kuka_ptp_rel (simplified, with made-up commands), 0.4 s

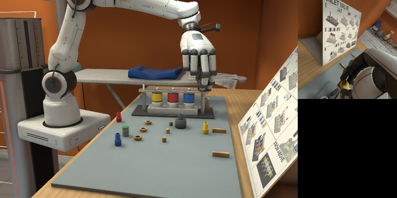R joints -24 14 90 -69 84 68, 659 101 121, 7 -8 -99, 58 -81 10, 19, tips 17 43 176, 35 82 178, 10 84 178, -14 58 86, -30 58 77. Torso joints 368. Base. Camera 957 -792 320, -48 84 -26, 87 50 -1

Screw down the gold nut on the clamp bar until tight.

PTP_REL {A1 -0.57, A2 9.52, A3 -13.27, A4 -6.58, A5 21.58, A6 2.28}
GRIP(1.4)
SET_thumb({thumb_x 3.9, thumb_y 6.0, thumb_z -2.6})
SET_index({index_x 0.0, index_y -2.3, index_z -0.3})
SET_middle({middle_x -1.1, middle_y -2.6, middle_z -1.8})
SET_ring({ring_x 0.5, ring_y 0.6, ring_z -3.6})
SET_little({little_x -0.8, little_y 1.4, little_z -3.8})
